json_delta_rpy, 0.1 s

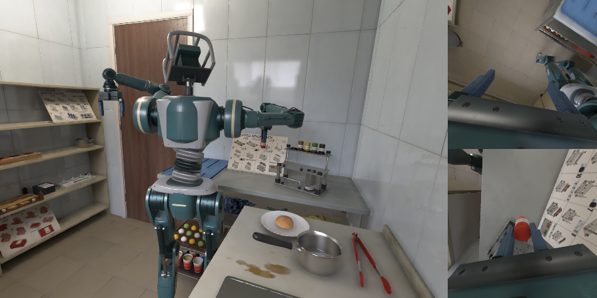R 445 -381 274, 0 1 -100, 97 26 1, 31. L 154 472 425, 0 0 -100, 0 -100 0, 110. Base. Camera -991 -294 519, 97 12 -22, 13 -99 3

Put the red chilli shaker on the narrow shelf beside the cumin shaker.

{"right": {"position": {"x": 1.7, "y": -21.8, "z": 8.2}, "rotation": {"roll": -0.4, "pitch": -0.2, "yaw": -3.5}, "grip": 0.01}}
